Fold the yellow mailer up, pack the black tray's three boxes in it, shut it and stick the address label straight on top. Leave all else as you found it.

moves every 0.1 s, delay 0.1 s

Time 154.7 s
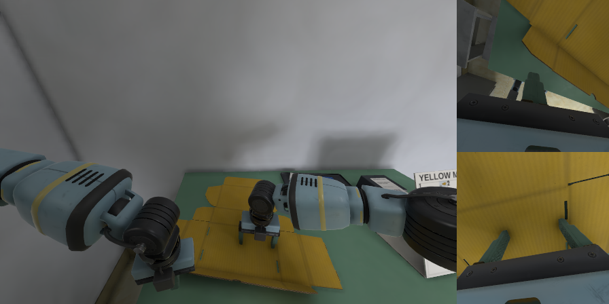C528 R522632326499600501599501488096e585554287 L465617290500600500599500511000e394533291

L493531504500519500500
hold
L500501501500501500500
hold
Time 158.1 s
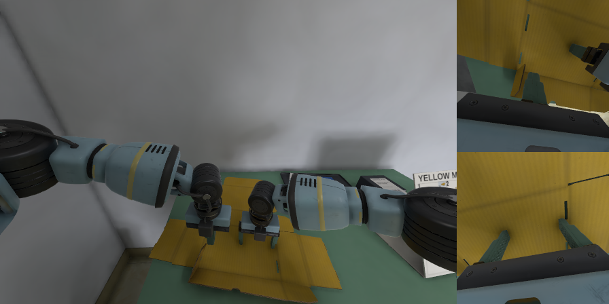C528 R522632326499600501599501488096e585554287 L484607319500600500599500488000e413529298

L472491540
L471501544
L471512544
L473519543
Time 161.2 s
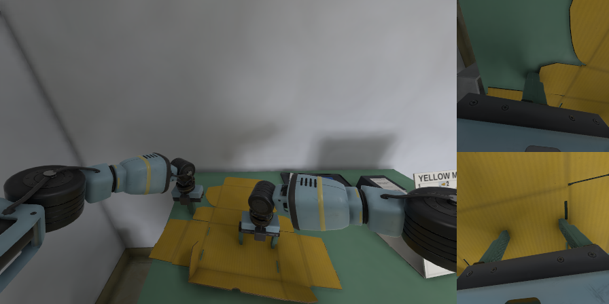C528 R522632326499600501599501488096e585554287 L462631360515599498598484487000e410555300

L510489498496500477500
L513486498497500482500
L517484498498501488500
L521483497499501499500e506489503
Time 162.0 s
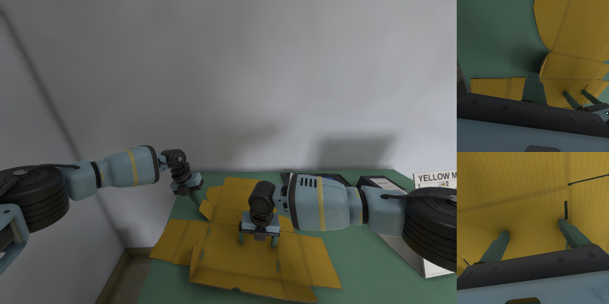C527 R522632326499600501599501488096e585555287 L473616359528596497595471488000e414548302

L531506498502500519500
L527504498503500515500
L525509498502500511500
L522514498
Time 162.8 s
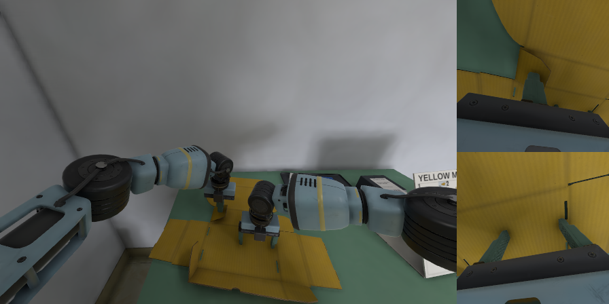C528 R522632326499600501599501488096e585554287 L492625355500600500599500487000e439551304

L501515501
L500509502
hold
hold
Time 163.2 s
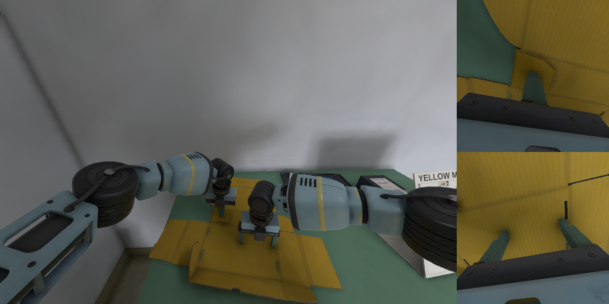C528 R522632326499600501599501488096e585554287 L493630356500600500599500487000e440553304

L501483498
R501513497 L501463493500500500520
R501496497 L499452490e483465498
R502475497500500499497 L495457486499500500540e483468497
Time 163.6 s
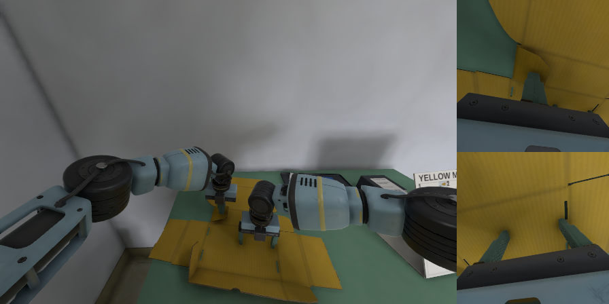C528 R522632325500600500599500488096e585554286 L493619353500600500599500487013e435544303

R502456498501501500500 L496467477499500500527e481473496
R504453493500501500481 L500479467500500500540e482479496
R511463481 L506493460e486484496
R518471472499500500474 L510503459499500500525
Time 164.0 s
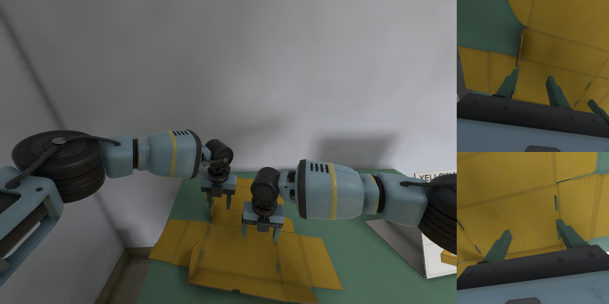C528 R524615322500600501599500487074e591543284 L492607341500600501599500487068e428534301

R522477465e531482483 L509520467
R522478464500500500474 L508532479500500500504
R521484462 L506542487
R520492460499500500479 L503543494
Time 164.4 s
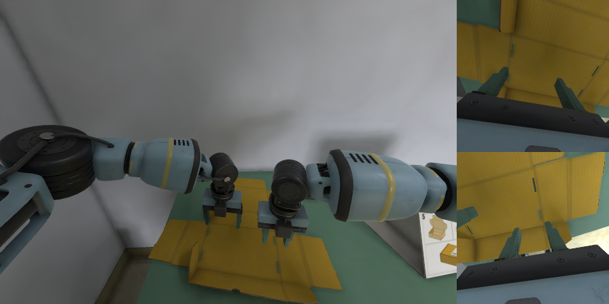C528 R533605308500600501599500487034e605537276 L496616329500600500599500487090e429538302

R518501458 L501537498
R517510457499500500486e524502482 L501530499
R516516457e522505483 L500522500
R514519461499501500495e517508486 L500515500
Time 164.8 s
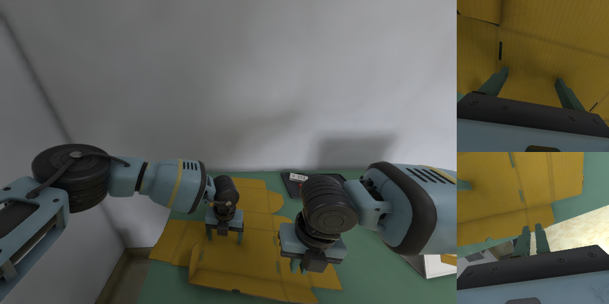C528 R541606289500600501599500487003e616537268 L496631328500600500599500487090e431545303

R509529475 L499510500
R505541490 L499510500
R503548500
R502545504
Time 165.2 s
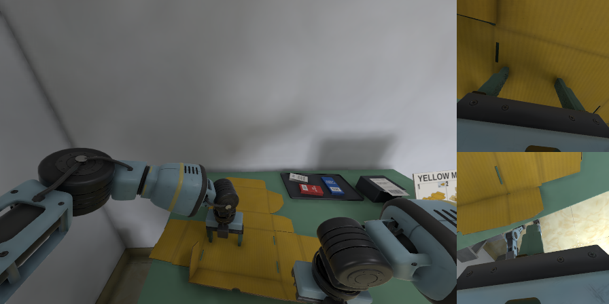C528 R545620280500600500599500486000e618547268 L497632329501600500599499487089e431545304

R501528503500499500500
R500510502
Re499497501
hold
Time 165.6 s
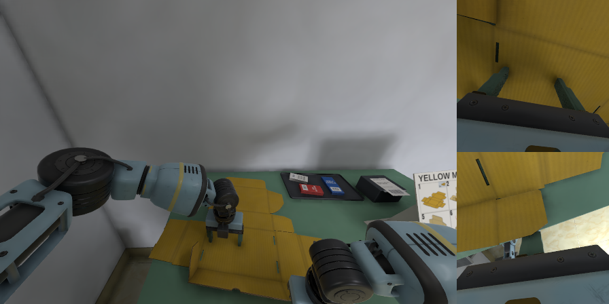C528 R545630281500600500599500487000e617551268 L497632329501600500599499487089e431545304

hold
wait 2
R500500502
R500501503
hold
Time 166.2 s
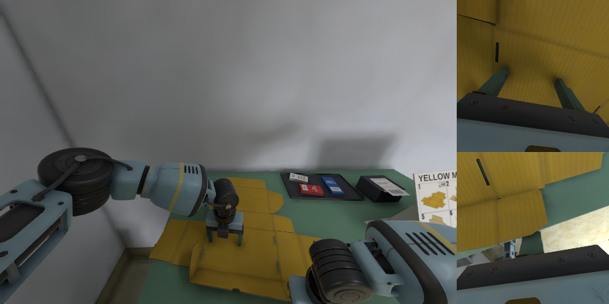C528 R545630281500600500599500487000e617550269 L497632329501600500599499487089e431545304

hold
hold
R502494513 L499511500
R504488525 L499512500
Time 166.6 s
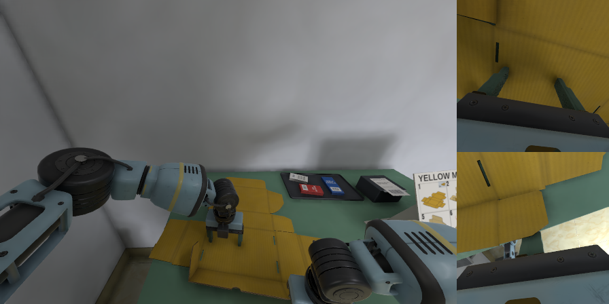C528 R545630282500600500599500487000e617550269 L497632329501600500599499487089e431545304

R506488533
R506491535
R502491536e492492507
R496490536
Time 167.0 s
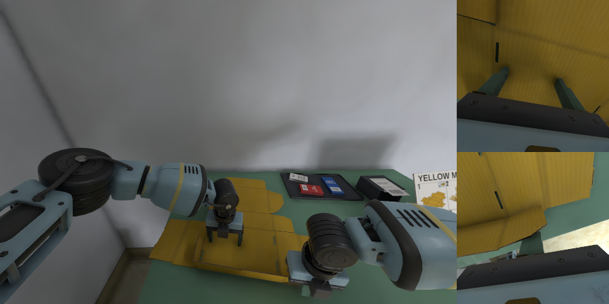C528 R547625295500600500599500487000e615547270 L497632329501600500599499487089e430545304

R486491533
R478492528
R470496519
R466500510
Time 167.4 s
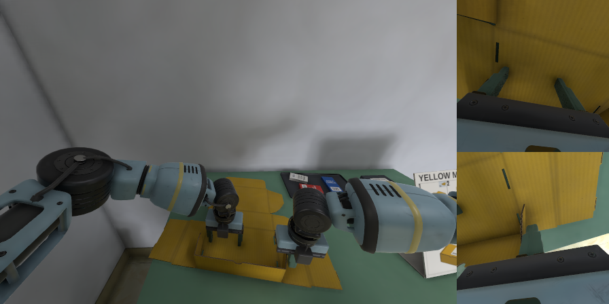C528 R540621308500600500599500487000e606546277 L497631328501600500599499487089e430545304

R466505501e472501516
R468508495
R473513493
R477517494
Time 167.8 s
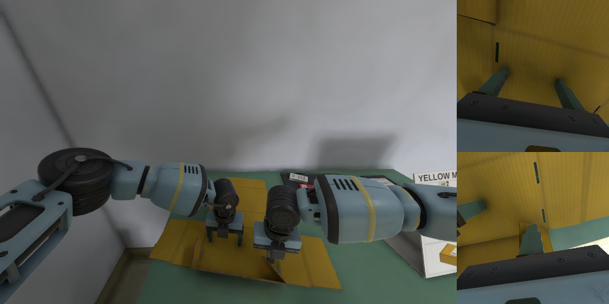C528 R525623307500600500599500487000e595548283 L497632329501600500599499487089e431545304

R485516493
R493509494
R504488506
R513467518
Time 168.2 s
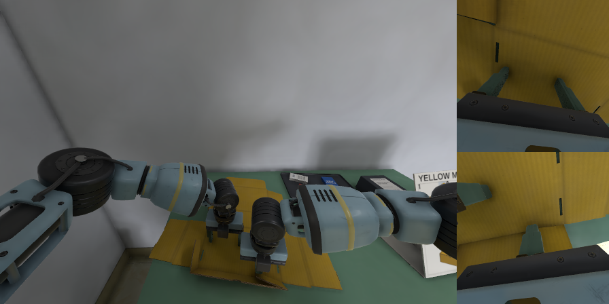C528 R520628304500600500599500487000e592549284 L497632329501600500599499487089e431545304

R518455520e514473492
R521455516
R527464521
R533477527
